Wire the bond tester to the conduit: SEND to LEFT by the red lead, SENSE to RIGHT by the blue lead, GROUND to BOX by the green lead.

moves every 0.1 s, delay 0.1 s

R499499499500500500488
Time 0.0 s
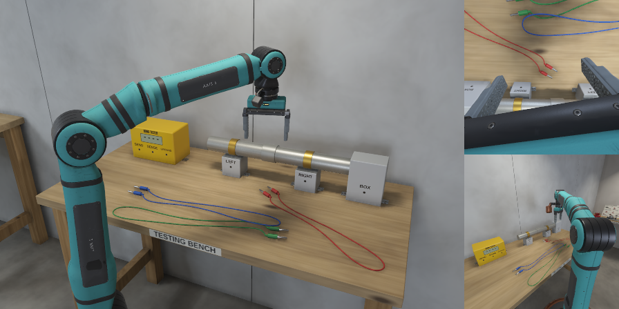C525 R528622537500600500401500517110

R500504501502498500500
R501511505506495499476
R503521509510491499500
R505529512514487498479
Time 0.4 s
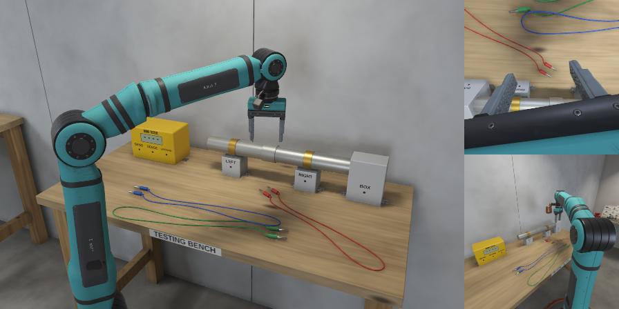C525 R528625538500600505401500512078

R506536515516484499500
R507538516518483499479
R507539517518483500500
R507539516519483501493
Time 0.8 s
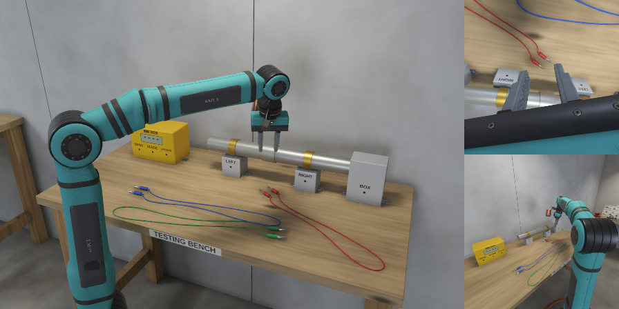C525 R531637543498597523400500494037

R507539517519483502500
R507540516519483503500
R507540516518483504500
R507540516518483505500
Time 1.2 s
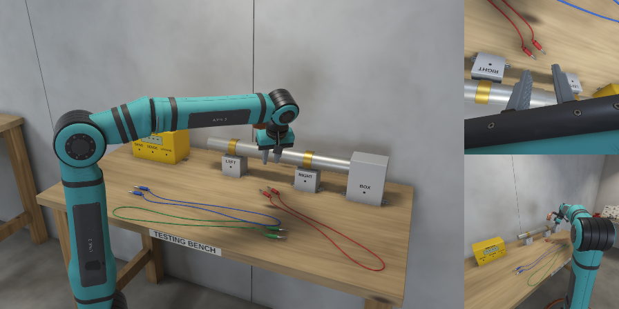C525 R533651549489590541403500475030

R507539516517483506500
R507540516517483506500
R507537515516483507500
R507535514515484507500
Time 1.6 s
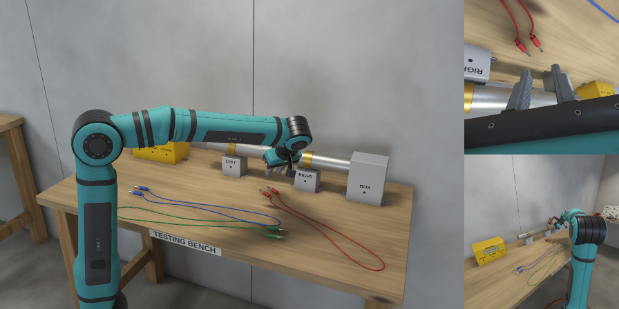C525 R536664554474580554410500457030

R506530512513486507500
R504524510510489506500
R502516506507493504500
hold
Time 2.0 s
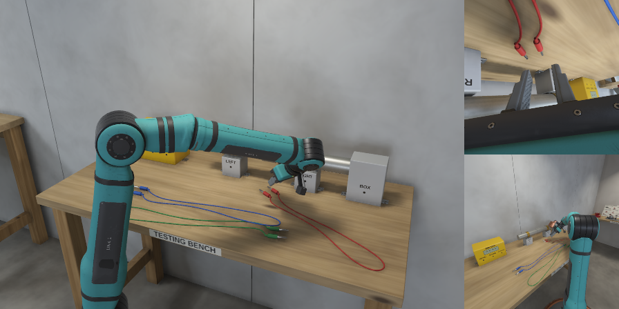C525 R538673558460570559417500444030

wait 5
R499498499
hold
hold
R494506505500499500497
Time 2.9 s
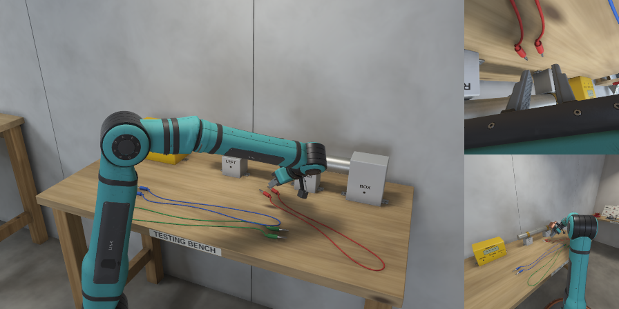C525 R538674558460569559417500444030

R490514511500499500495
R487523518
R486526519
R488525516
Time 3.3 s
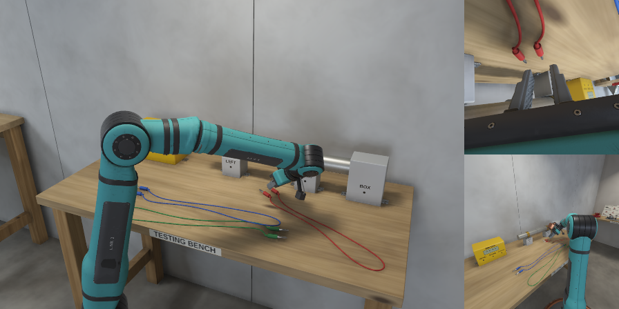C525 R535679562459569559418500443025

R490523511
R494520507
R495518505
R497512502
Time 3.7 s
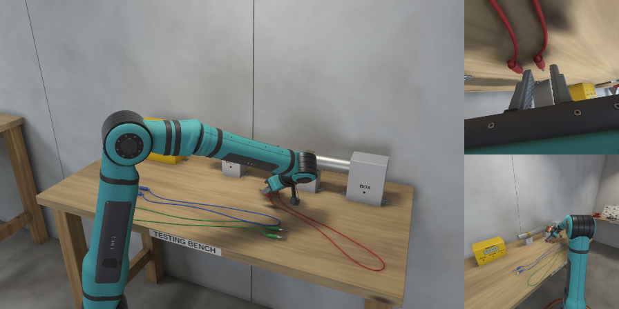C525 R532687566459569559418500443025

R498506501
hold
R499499499500500500475
hold
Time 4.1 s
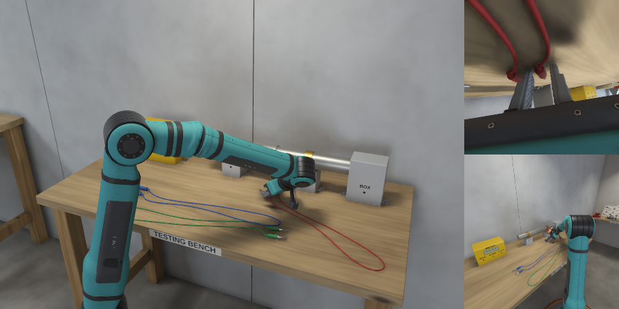C525 R532689567459569559418500443025

hold
hold
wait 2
R498487500
R496474501500501500500
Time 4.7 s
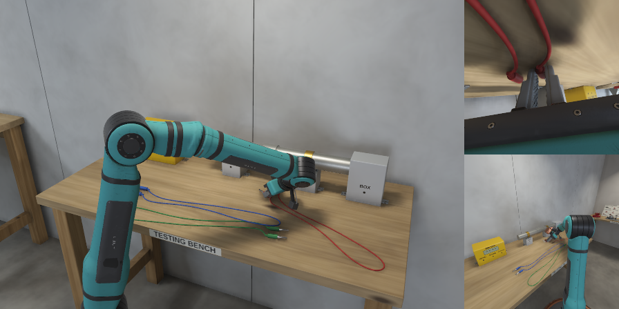C525 R532689567459569559418500443012

R490458504501505500500
R481448508501509500500
R468449513501512500500
R456455519500513500500
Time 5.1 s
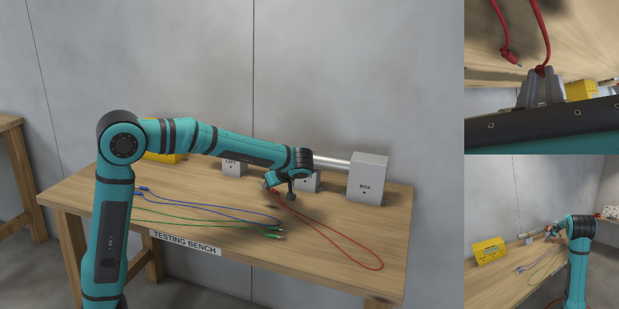C525 R529677568462569562415500448012

R445469523500513500500
R440481526500513500500
R436491527501512500500
R435495527501512500500
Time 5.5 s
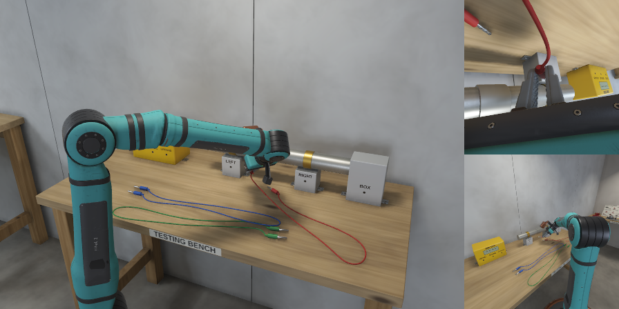C525 R512667576472570566408499461012

R434497527501512500500
R434497527500512500500
R434497527500512500500
R434498526500512500500
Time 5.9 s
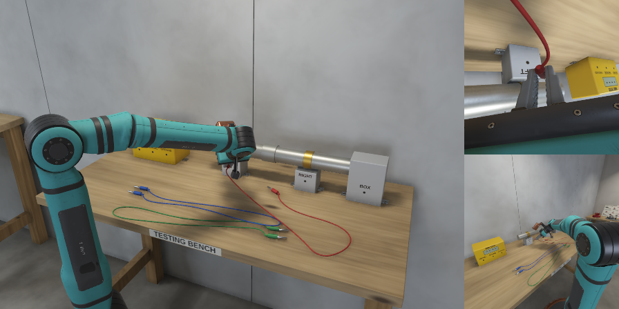C525 R488666586482570569403500475012

R434498526501512500500
R434497527501512500500
R435497527501511500500
R435497527501511500500
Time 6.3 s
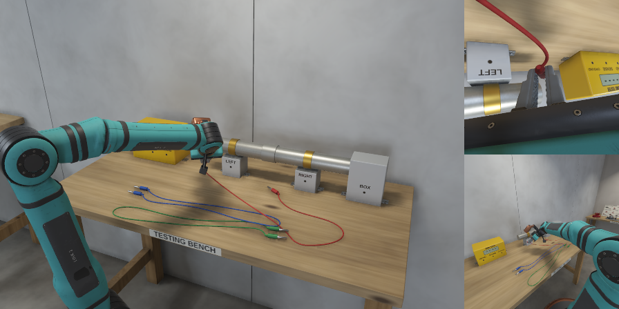C525 R470666594491570571401500487012

R435497527501511500500
R435497527501512500500
R435497527501512500500
R436498527500511500500
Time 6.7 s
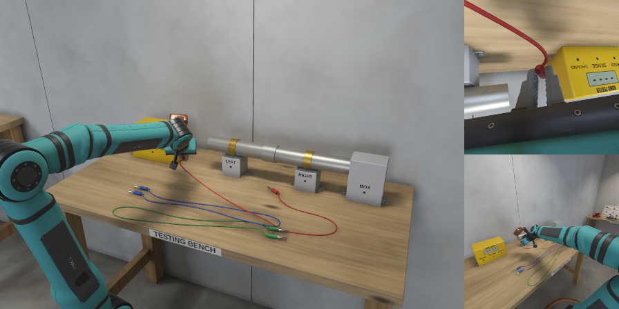C525 R449666603500569572400500501012

R437497527500511500500
R437497527500511500500
R438497526501511500500
R437497526501511500500
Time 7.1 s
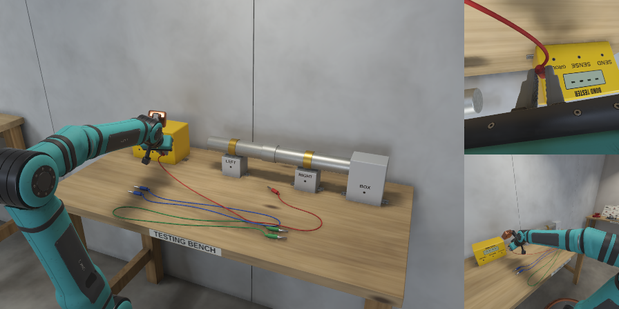C525 R426665612511570571401501515012

R437499526501511500500
R437501528501512501500
R438508528501512501500
R441515529501512501500
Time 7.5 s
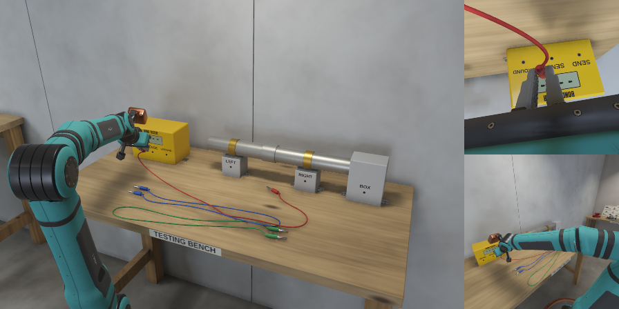C525 R408666620519569569404501526012

R448524527501510500500
R456529524500509500500
R467529519500507500500
R476526514500505501500
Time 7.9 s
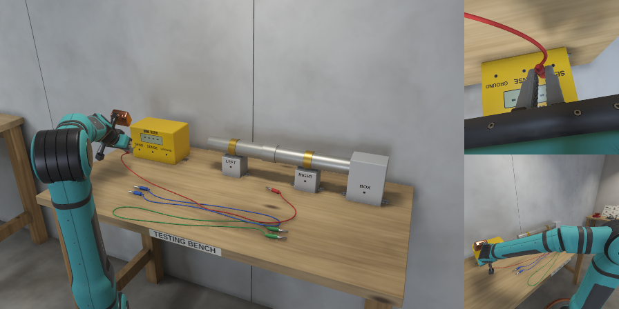C525 R392673629527569567407501537012

R486518509
R494510504
hold
R500500499
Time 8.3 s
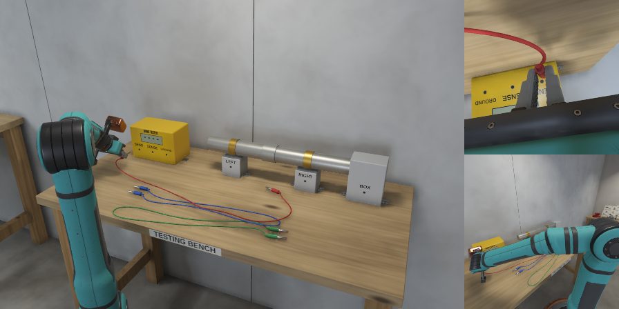C525 R387680632529569566409500540012

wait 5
R501498499
hold
hold
hold
R507499505500501500500
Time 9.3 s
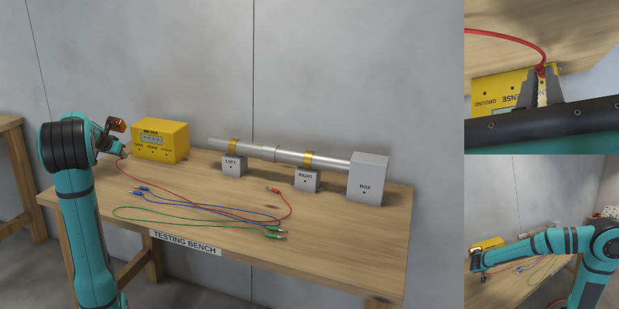C525 R387680632529569566409500540012

R514500510500502500500
R518500515500503500500
R518500515
R514499514
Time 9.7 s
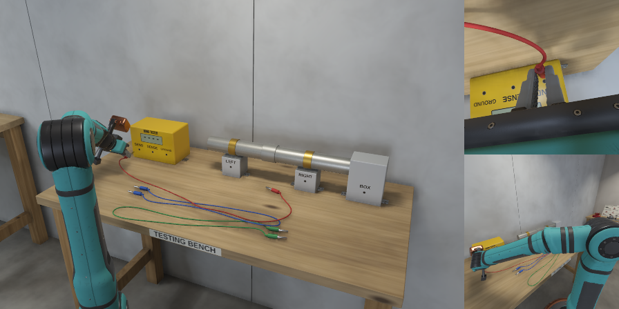C525 R391680636530570565409500543012

R511498513500501500500
R508499513
R507499513
R506499513
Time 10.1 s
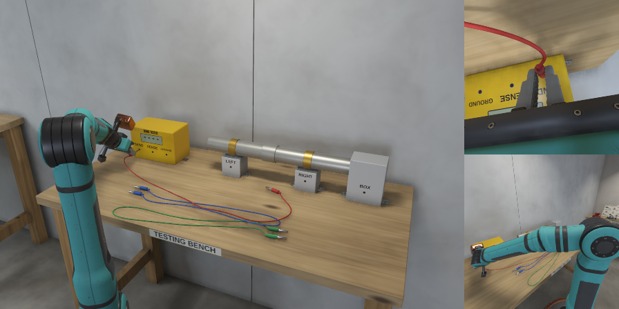C525 R395680641531570564410500543012

R507498513
R508498515
R509498515
R509498516
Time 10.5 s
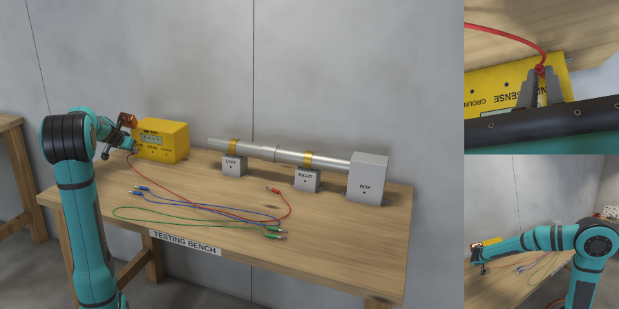C525 R396680645530571564410500543012

R509499516
R508499514
hold
hold
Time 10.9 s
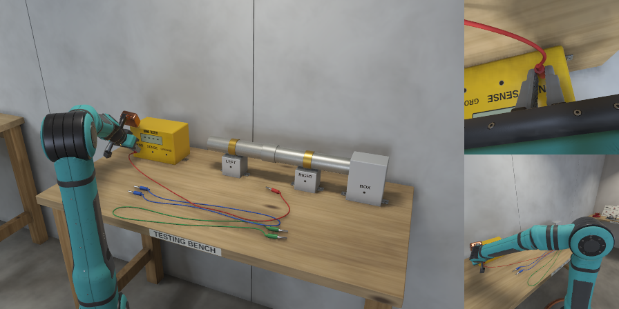C525 R397680647530571563410500543012

R502499501
R501499497
R500499496
hold
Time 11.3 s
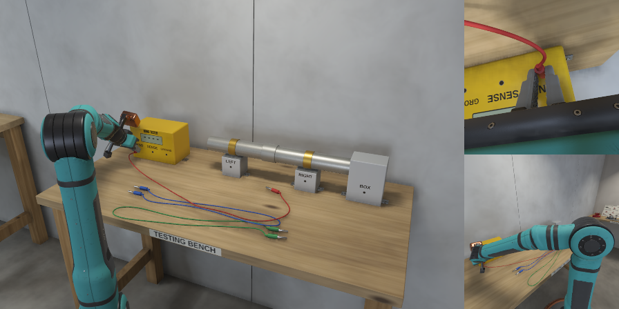C525 R397680647530570564410500543012

R501499497
hold
hold
R501499497500500500517
hold
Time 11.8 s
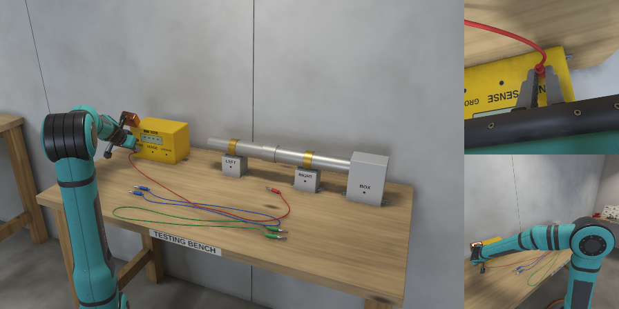C525 R397680647530570565410500543012

hold
hold
R499493497
R497483492
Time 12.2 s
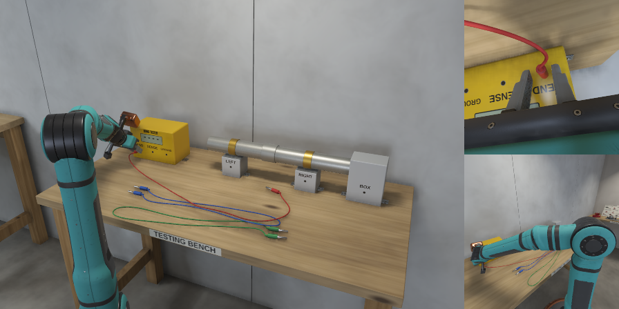C525 R397680647530570565410500543029

R499471484500498500500
R507462475500496500500
R522464470500493500500
R539474467500489500500
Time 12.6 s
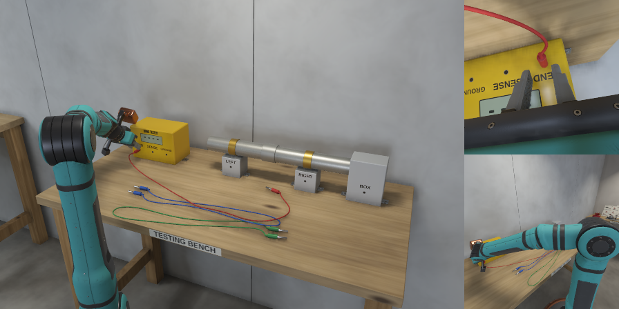C525 R398672642529570565409500540029

R553486467500487500500
R560493468500485500500
R562496468501486500500
R561497469501486500500
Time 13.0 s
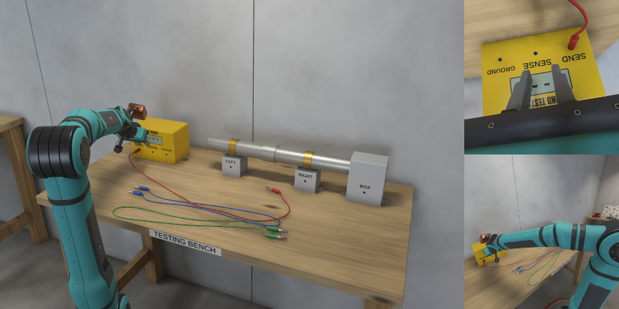C525 R414667632519570569404500527029

R559498470501486499500
R558498471500486499500
R557498471500486499500
R559498470500486499500
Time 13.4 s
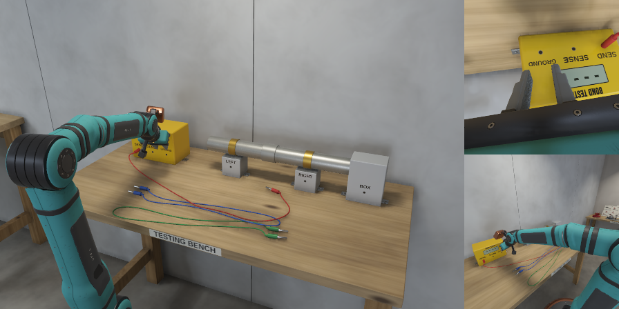C525 R434666622508570571401500511029

R560499469500486500500
R562499468500485500500
R562500468500485500500
R563500468501485499500
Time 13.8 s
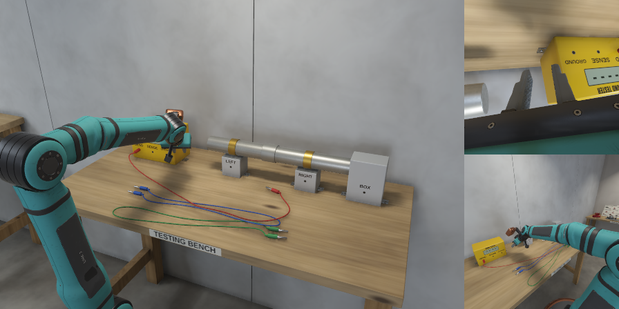C525 R456666611494570571400499493029

R562501468500485499500
R563502468500485499500
R563502468500485500500
R563503467500485500500
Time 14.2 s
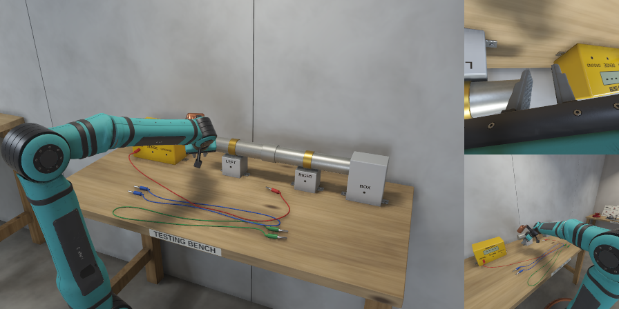C525 R474667602484569571402500479029

R563503467500485500500
R562504467499485499500
R562504467499485500500
R562505468499485500500
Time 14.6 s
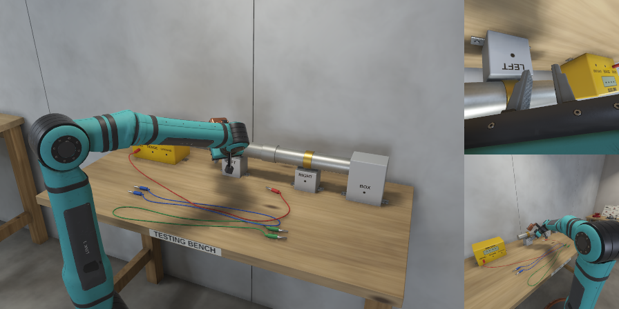C525 R495668592473569568407500463029

R563505467499485500500
R563506467499484500500
R562506467499484500500
R562506468499484500500
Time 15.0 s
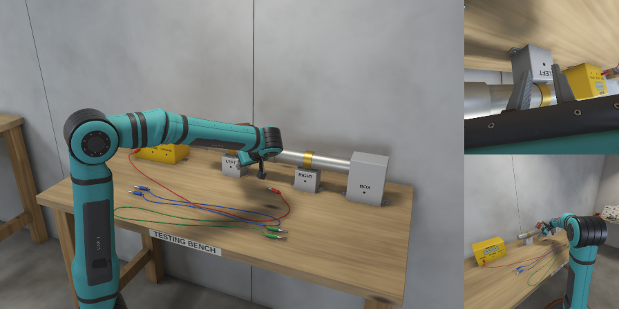C525 R515669582462569562415500448029

R562506468499485499500
R559506469499486499500
R555507471499487500500
R546506475499488500500
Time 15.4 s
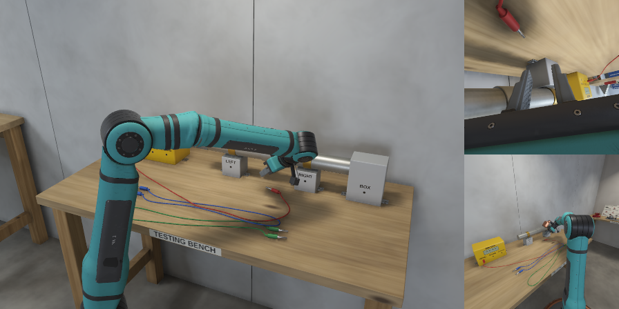C525 R535671571453569555425501434029

R537505481499490500500
R523502488
hold
hold
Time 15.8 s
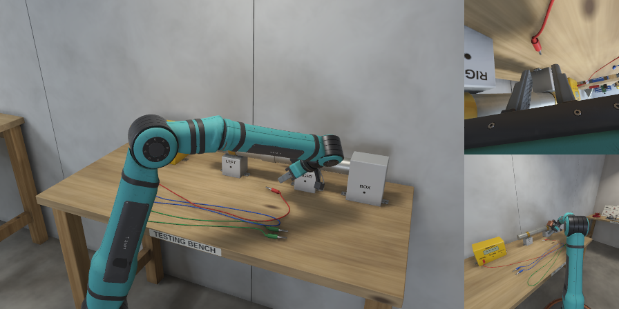C525 R547673566447569550432500427029

R499499499
R499499499
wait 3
R498498500
hold
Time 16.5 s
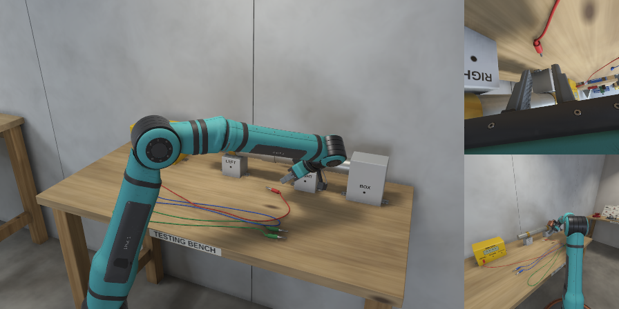C525 R548673565447569549432500427029

hold
hold
R497498500
R491498506
R484499511500499500500
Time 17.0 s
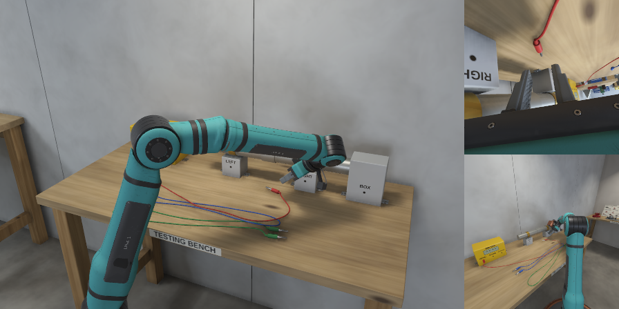C525 R547673566447569549432500427029

R481507515
R482517514
R487526510
R491529506
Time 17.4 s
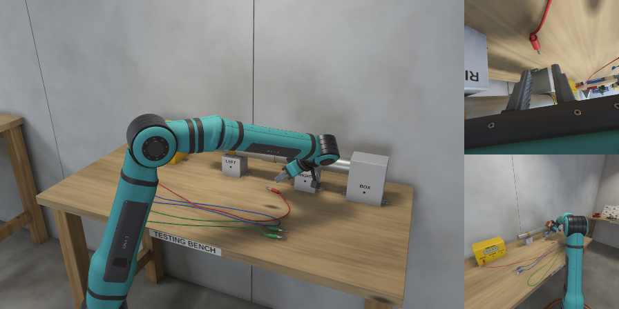C525 R542677570447569549432500426029

R494526503
R496523502
R496519502
R497517502
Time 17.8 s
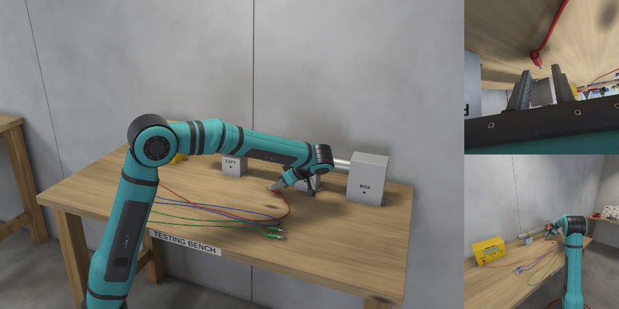C525 R540685572447569549433500426029

R497511501
hold
R499501499
R499499499500500500470
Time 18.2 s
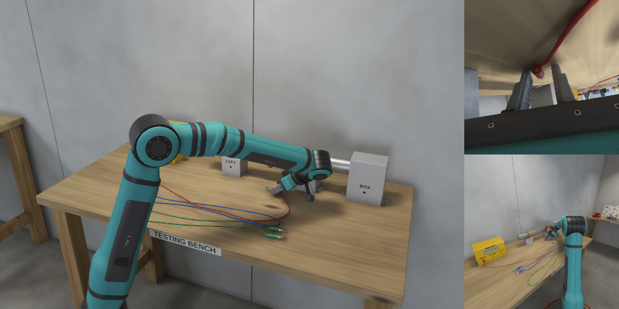C525 R540689572447569549433500426029

hold
hold
hold
hold
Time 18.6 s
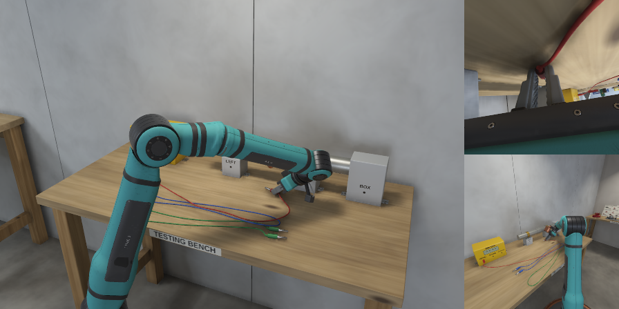C525 R540689572446569549433500426012

hold
R499488499500501499500
R498477500500503499500
R494467501500508500500
R489463502500515500500
R484463504500520500500
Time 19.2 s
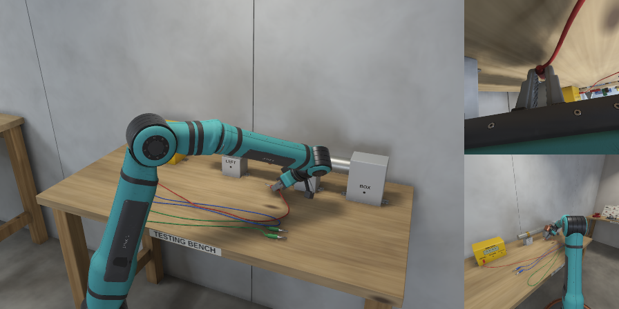C525 R539683573449569551429500429012

R478464505501523500500
R473469506501524500500
R469474507501525500500
R465480507500525499500
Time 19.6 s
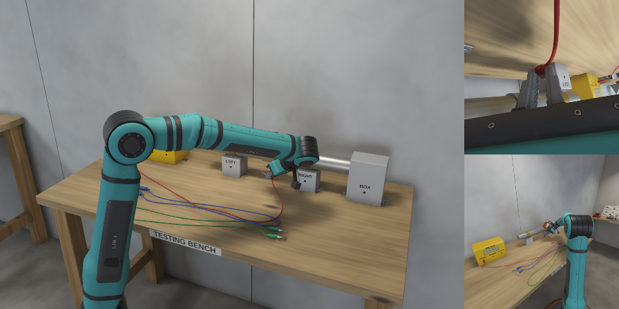C525 R532672574463569562414499449012

R462485507500524499500
R458490508500524499500
R457494508500524500500
R456496508501525500500
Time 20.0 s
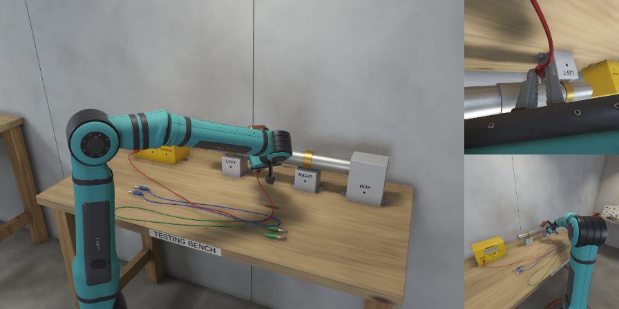C525 R518668578484570570402500478012

R457498508501525500500
R458501508500524499500
R459504509500524499500
R459509510500524500500
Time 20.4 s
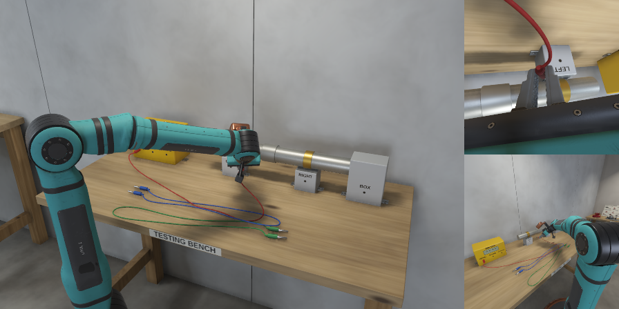C525 R507668580501570572400500502012

R458514511501524500500
R460519511501522500500
R465523511500519499500
R473522510500515500500
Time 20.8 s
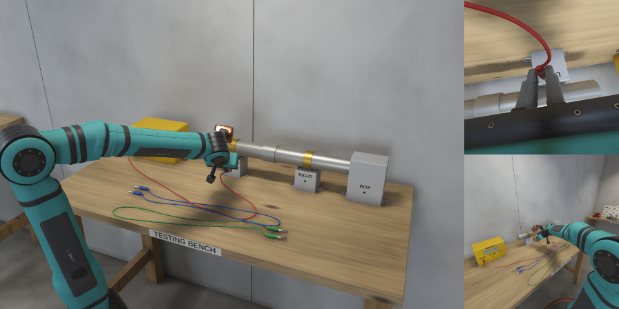C525 R492674584522569569405500531012

R480520508500512500500
R488512505
hold
R498501500
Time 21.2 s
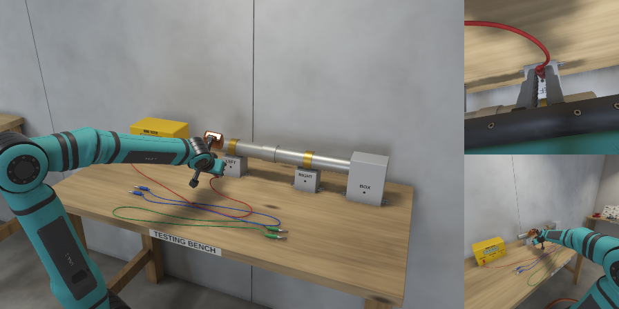C525 R487680587529569566409500541012

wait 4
R500499499
hold
R500500499
hold
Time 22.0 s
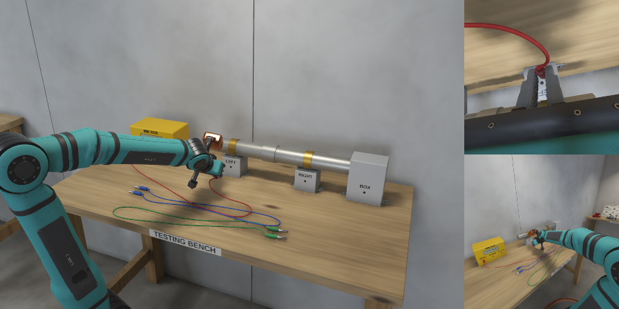C525 R487680587529569566409500541012

hold
hold
R507498504501501500500
R513498510
R517499514501501499500
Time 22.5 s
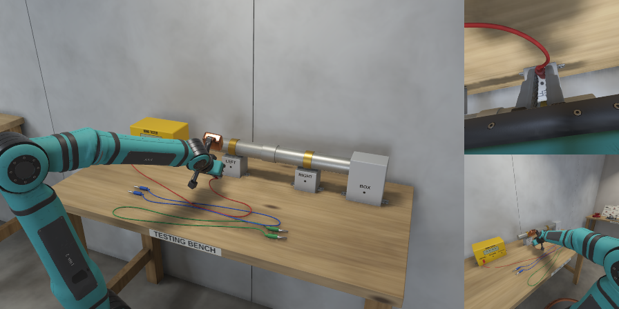C525 R489680588530569566409500541012

R516499515
R512499513
R509498513
R506498512
